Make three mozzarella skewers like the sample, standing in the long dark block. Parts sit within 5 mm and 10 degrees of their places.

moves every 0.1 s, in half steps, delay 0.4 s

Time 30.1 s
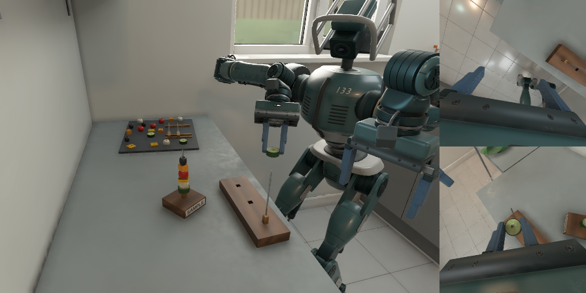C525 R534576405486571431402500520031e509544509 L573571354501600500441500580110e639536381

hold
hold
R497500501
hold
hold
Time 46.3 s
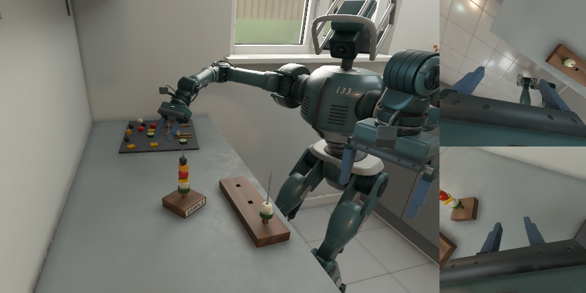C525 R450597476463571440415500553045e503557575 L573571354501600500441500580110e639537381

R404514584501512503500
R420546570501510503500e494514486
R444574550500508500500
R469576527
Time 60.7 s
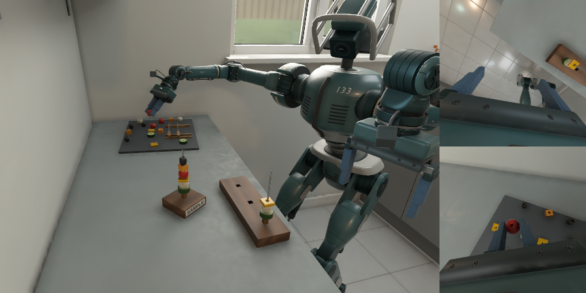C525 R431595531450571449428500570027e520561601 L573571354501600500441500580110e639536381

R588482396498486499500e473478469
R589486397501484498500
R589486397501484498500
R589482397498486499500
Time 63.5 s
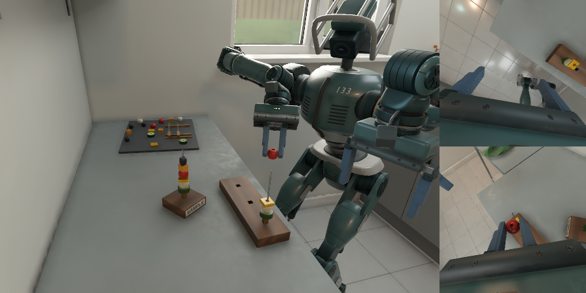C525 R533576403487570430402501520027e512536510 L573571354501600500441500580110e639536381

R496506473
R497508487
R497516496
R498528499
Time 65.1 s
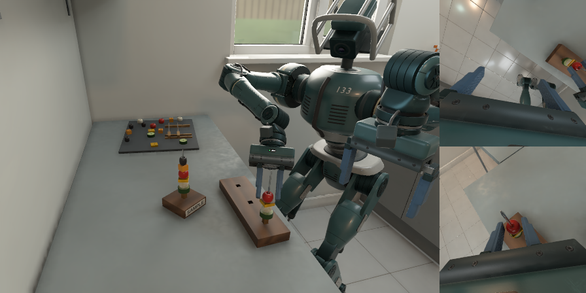C525 R531600393486570430402500520040e513549500 L573571354501600500441500580110e639536381

R507478544500500500493
R502468572500502500500
R488468595500504500500
R458480602500508500500e461478597
R427498602500512500500e463490605
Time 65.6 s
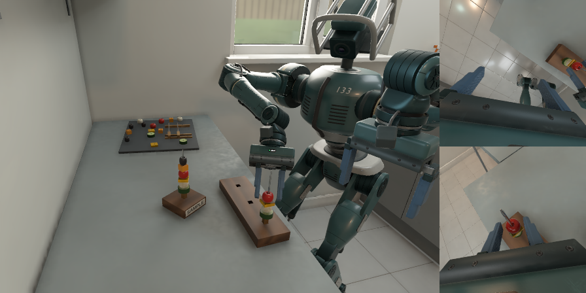C525 R532599396486570430402501520043e511547504 L573571354501600500441500580110e639536381

R410508600503514499500e467502611
R405510600503514499500e475508613
R404510597502514501500e483514610
R404512597500514500500e492514610
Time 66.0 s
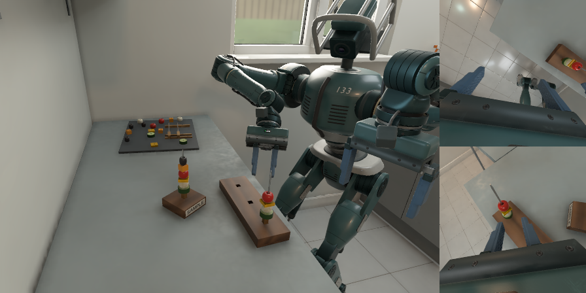C525 R528593413484570430403500523036e505543517 L573571354501600500441500580110e639536381

R406512598500516500500e501516606
R407510597502516501500e508516605
R407510597502514501500e515518595
R404510597500514500500e521522593
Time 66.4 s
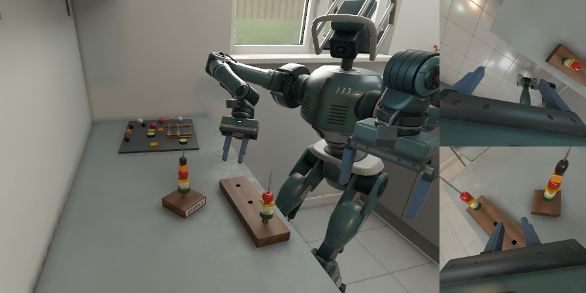C525 R508595434477570433406500533036e499544541 L573571354501600500441500580110e639537381

R404510597500516500500e524524586
R404512597502516501500e527522576
R405510596502514501500e528520565
R407510597500514500500e528520556
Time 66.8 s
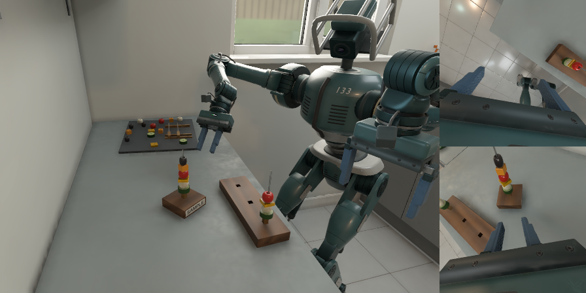C525 R488598455470571436410500543036e501548564 L573571354501600500441500580110e639537381

R406510598500516500500e527518549
R407510597500516500500
R405510596502516501500
R406510598502514501500
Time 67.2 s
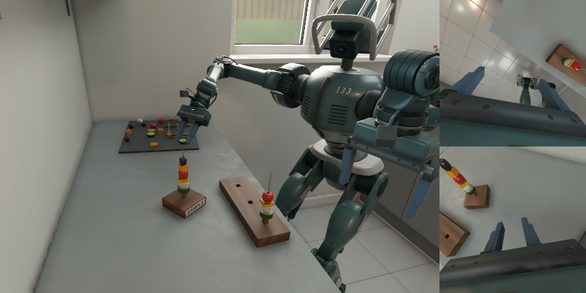C525 R467600476463571440415500552036e506553581 L573571354501600500441500580110e639536381

R407508597500514500500
R406510598500516500500
R404510597502516501500
R407512597502514501500e494500490
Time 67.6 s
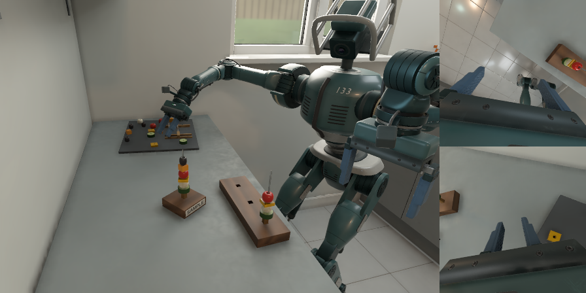C525 R447602497457571444421500562036e511557590 L573571354501600500441500580110e639537381

R407510597500514500500e486498479
R407510597499516502500e477504470
R412516590502514501500e474508458
R423522578502512501500
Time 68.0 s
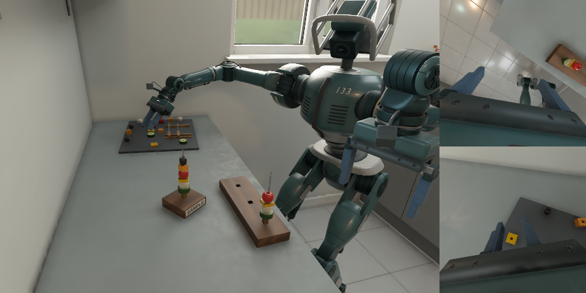C525 R427604518451571450429500570036e512559592 L573571354501600500441500580110e639537381

R450532551502508501500
R477540524500506500500
R492528507
hold
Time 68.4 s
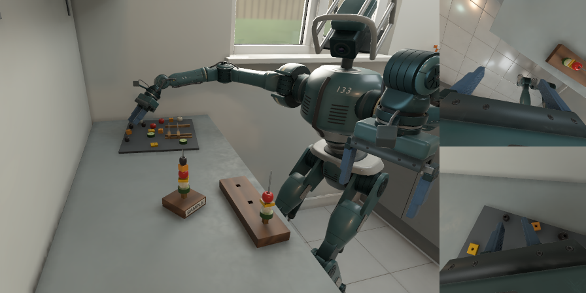C525 R407607539446571455436500577036e508560586 L573571354501600500441500580110e639536381

R500502500
hold
hold
hold
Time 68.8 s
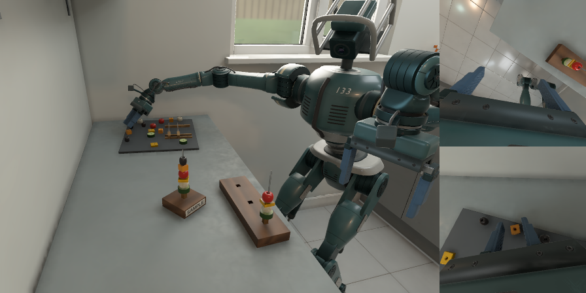C525 R400613546444571457440500580036e504564579 L573571354501600500441500580110e639537381

R500512500500500500497
R500524500
R498530499500502500497
R500530500
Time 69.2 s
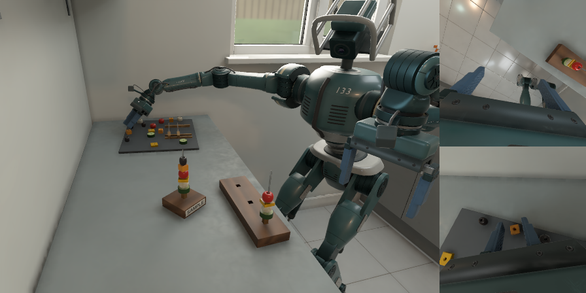C525 R400614546444571457440500580036e504564579 L573571354501600500441500580110e639537381

R500522500500500500497
R500514500
R500506500500500500497
R500502500
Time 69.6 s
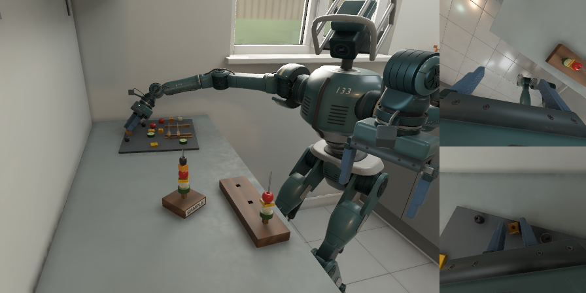C525 R400619546443571458440500580030e504566579 L573571354501600500441500580110e639537381

R500500500500500500497
hold
R500500500500500500497
hold
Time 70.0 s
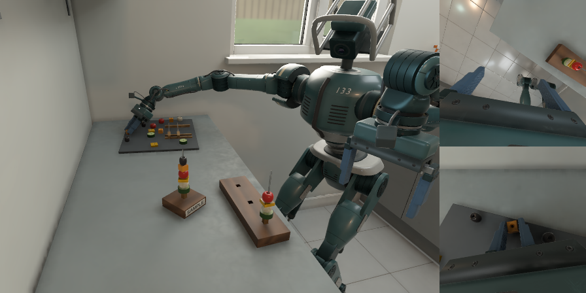C525 R400621546443571458440500580024e504567578 L573571354501600500441500580110e639537381

R500492500
R500470500
R504444496502498501500
R514416485500496500500
R530406468500492500500
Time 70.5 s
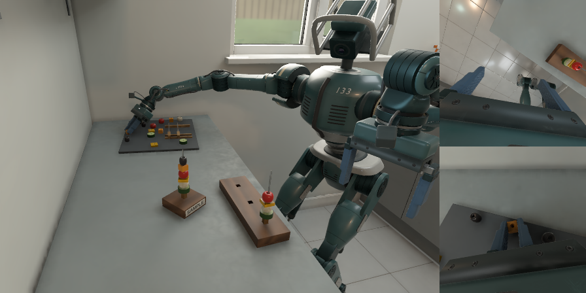C525 R400621546443571458440500580020e504567578 L573571354501600500441500580110e639537381

R551414443500486500500
R571438421500480500500
R582462407500476500500
R588478401500474500500e514490521
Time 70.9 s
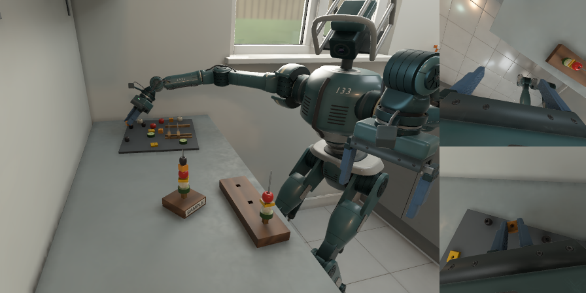C525 R402607544444571457439500579020e505562581 L573571354501600500441500580110e639537381

R589484397500474500500e508490511
R591486398500474500500e503492504
R590486400498474499500e499490497
R590484400498474499500e494490490
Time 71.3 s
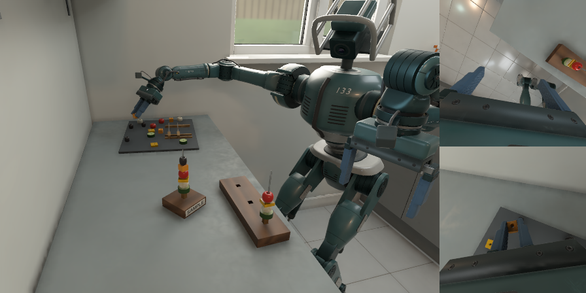C525 R418596526451571449428499569020e510557589 L573571354501600500441500580110e639537381

R590486400501474498500e487492480
R589486399500474500500e483486471
R589486399500474500500
R590484400498474499500
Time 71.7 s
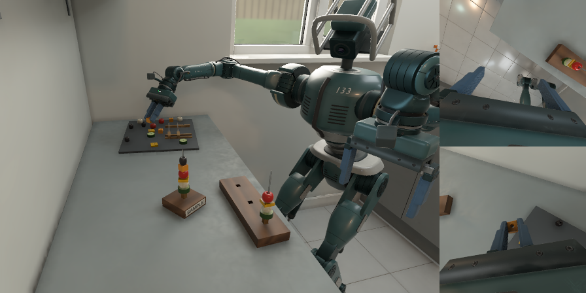C525 R437592505461571441416500554020e511555590 L573571354501600500441500580110e639536381

R589486402498476499500
R588486401500474500500e478476446
R588486401500474500500e478472437
R589484399501474498500e479474431
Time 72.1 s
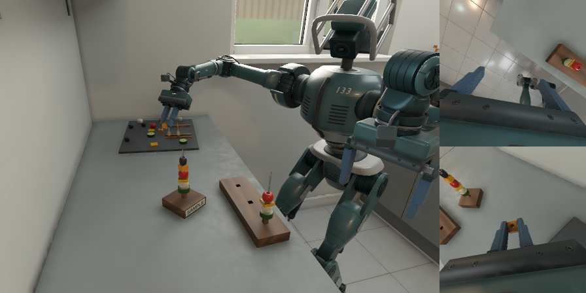C525 R456589483473571435407499537020e508552585 L573571354501600500441500580110e639536381

R589484402501476498500e480478423
R588486401498476499500e485478419
R588486401498474499500
R588484401500474500500
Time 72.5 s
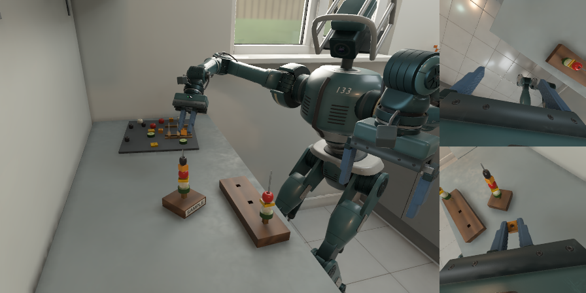C525 R476586461486571431402499519020e503548573 L573571354501600500441500580110e639536381

R589484403500476500500
R589486403498476499500
R589486403498474499500e511492398
R586486404500476500500
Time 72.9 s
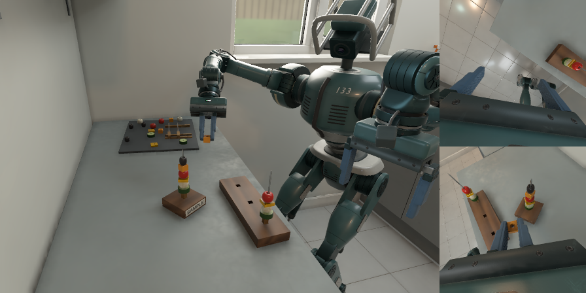C525 R497582437501571430400500498020e500542550 L573571354501600500441500580110e639536381

R581484409500478500500
R571488421498480499500
R552490441498486499500
R532494462499490502500
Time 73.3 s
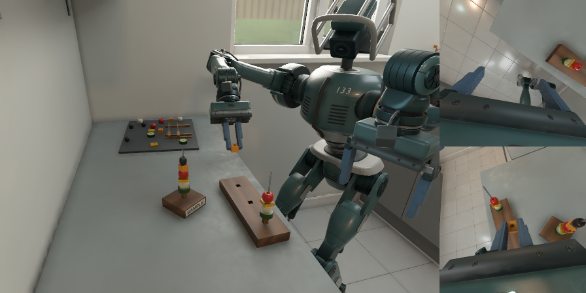C525 R514580419513571431402500482020e501541534 L572570354501600500441500580110e639536381

R515496483
R504500496
hold
hold
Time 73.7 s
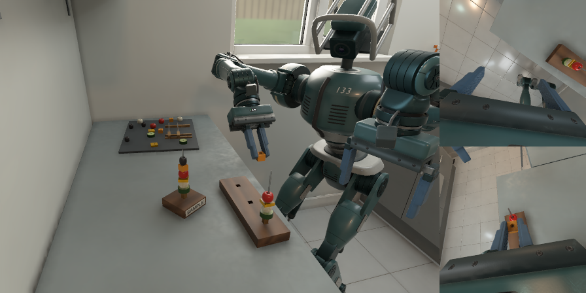C525 R528577404522571433405500469020e506541515 L573571354501600500441500580110e639536381

hold
hold
R497500501
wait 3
R505498485
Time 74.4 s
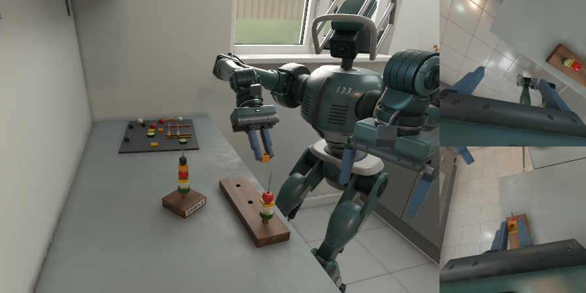C525 R529577402522571433405500468020e508542513 L573571354501600500441500580110e639536381

R511498470
R516500459
R516502459
R510506471
R505508485
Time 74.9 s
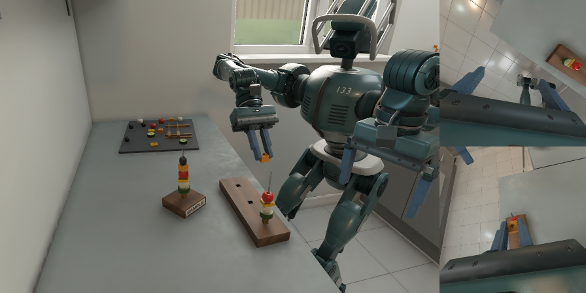C525 R529577401522571433405500468020e508542512 L573571354501600500441500580110e639536381

R501514494
R501524498
R500544500
R500560500
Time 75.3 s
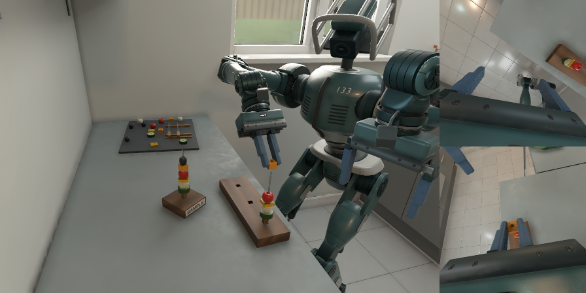C525 R532577393522571434405500468020e512543504 L573571354501600500441500580110e639536381

R500560500
R500548500
R499532502
R499518502501500498514
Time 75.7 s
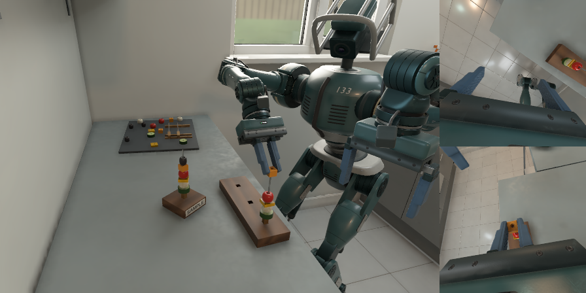C525 R532585393522571433405500468020e512547503 L573571354501600500441500580110e639536381

R500506500
hold
hold
hold
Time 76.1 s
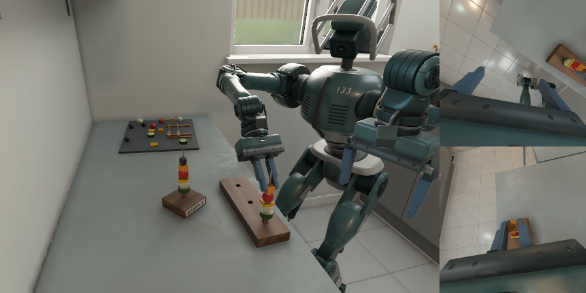C525 R532594393522571433405500468020e511550503 L573571354501600500441500580110e639536381

hold
R496482512
R491460527499500502503
R479440547499502502500e482458549
R465436565500506500500e477454569
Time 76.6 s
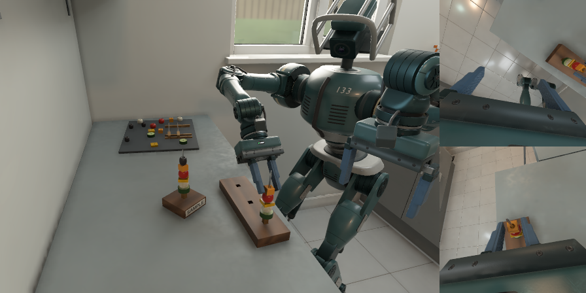C525 R532595393523571434405500468034e511551503 L573571354501600500441500580110e639536381

R440460580500514500500
R419490591500520500500
R408514595501524498500
R406520594501526498500
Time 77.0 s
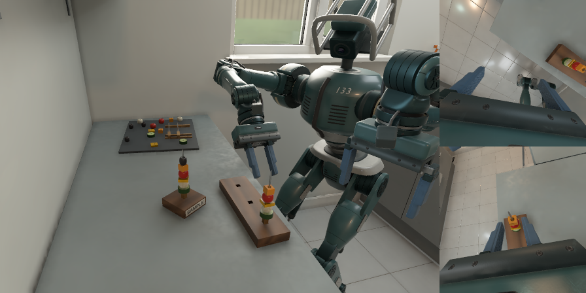C525 R529585400521571433405499469037e508546509 L573571354501600500441500580110e639537381

R404522593500526500500
R404522593500526500500e494504597
R404522593500526500500
R404520593500526500500
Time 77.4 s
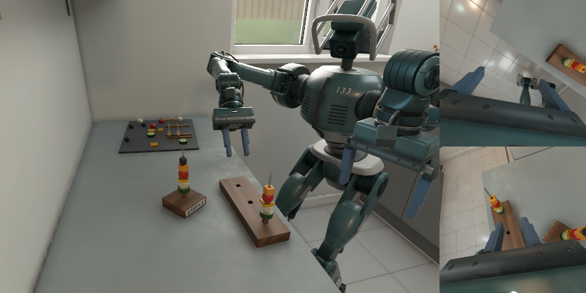C525 R511583420511571430401500484037e502542530 L573571354501600500441500580110e639537381

R406522594502526501500
R406522594502528501500
R404522593500528500500e514516570
R403522595500526500500e516514562
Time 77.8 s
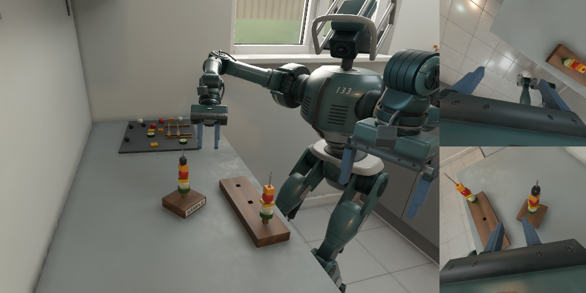C525 R491588440497570429400500504037e499544551 L573571354501600500441500580110e639537381

R403520595500526500500
R403520595500528500500
R404522593500528500500
R404522593502526501500
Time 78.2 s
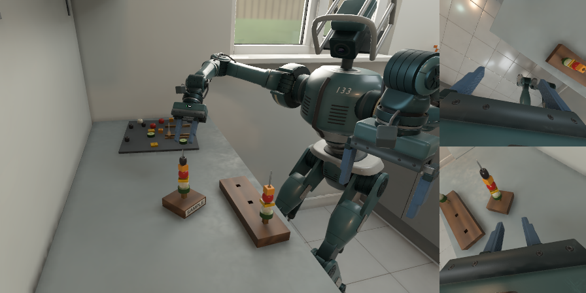C525 R468593463481570431403500526037e502549571 L573571354501600500441500580110e639536381

R403522595502526501500
R403522595500526500500e507512517
R404520593500528500500e507506513
R406520594500528500500e499508502
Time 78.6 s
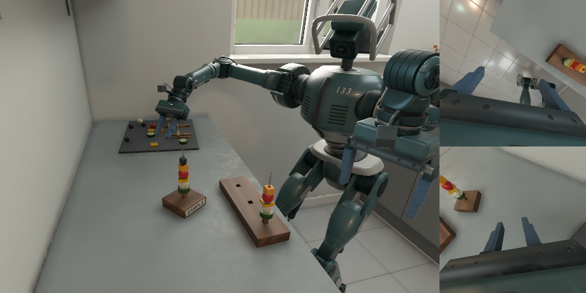C525 R450598481470570436410500543037e505553578 L573571354501600500441500580110e639537381

R405524596500528500500
R406524594500526500500
R411524588500524500500
R422528575500522500500
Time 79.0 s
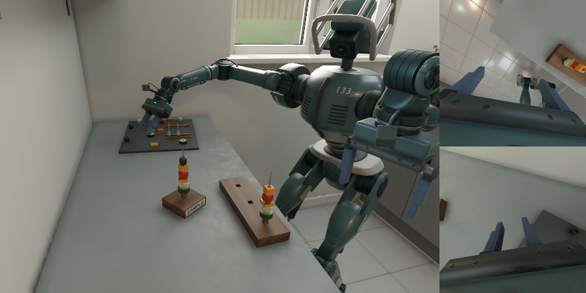C525 R426603504456571444421500562037e506556583 L573571354501600500441500580110e639536381

R449538548500516500500
R477542520
R493526505501502503500
hold
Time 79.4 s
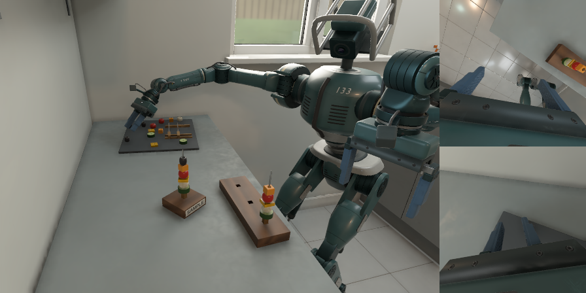C525 R409607521448571452432501574037e505559580 L573571354501600500441500580110e639537381

hold
R501500498
R499502497500500500497
R499512497
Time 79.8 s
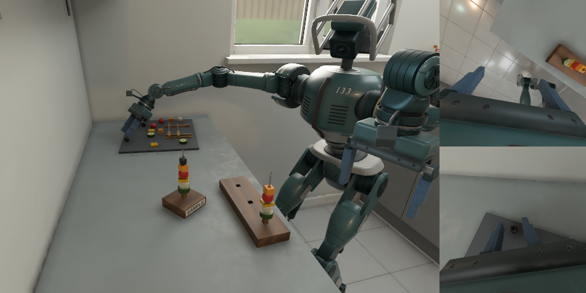C525 R404614526445570455436500577037e503563576 L573571354501600500441500580110e639537381

R501522494501500498497
R500530496
R499530497500500500497
R500524500
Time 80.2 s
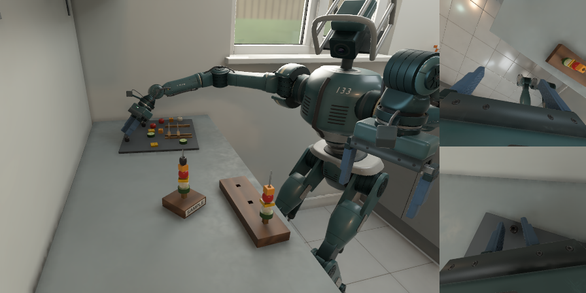C525 R404615525445570455436500577034e503563576 L573571354501600500441500580110e639537381

R500514500500500500497
hold
R500500500500500500497
hold
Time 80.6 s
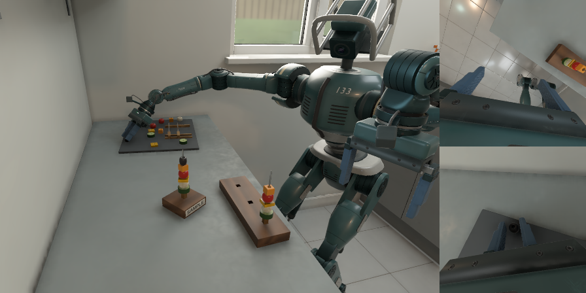C525 R404620524446571455436500577028e502565575 L573571354501600500441500580110e639537381

R500500500500500500497
hold
hold
R500478500500500500497
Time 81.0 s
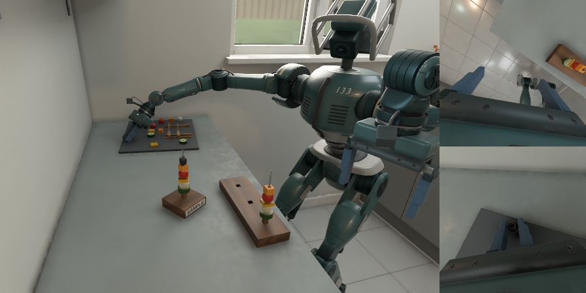C525 R404621524446571455436500577022e502566575 L573571354501600500441500580110e639537381

R503450499
R512418490
R526404475500498500500e512452521
R551410452500494500500e516448526
